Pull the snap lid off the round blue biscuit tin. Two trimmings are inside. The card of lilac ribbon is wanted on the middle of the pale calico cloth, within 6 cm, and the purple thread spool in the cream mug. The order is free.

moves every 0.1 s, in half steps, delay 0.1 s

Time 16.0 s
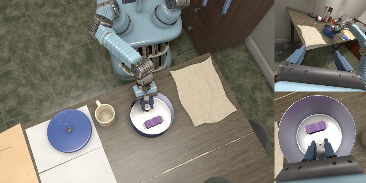C570 R518810340514586452404500471029e462782429 L594776451470537412406476523094e567772567

R500454500493500496500
R499420502488498496500
R496400503487498495500
R483392503482500495500
R462400503482502495500
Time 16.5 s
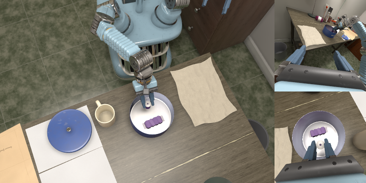C570 R517795340517582445404500470028e464780431 L594776451470537412406476523094e567772567

R427422506482510495500
R400448507484516496500
R386468503488518496500
R385478493496518498500
R386488477504520500500
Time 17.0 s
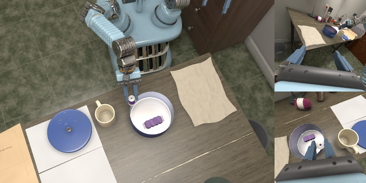C570 R497780341513574434402500481028e453773440 L593776451470537412406476523094e567772567

R389496466510520503500
R401504461513518502500
R414510461513516502500
R446520470508512502500
R476526481
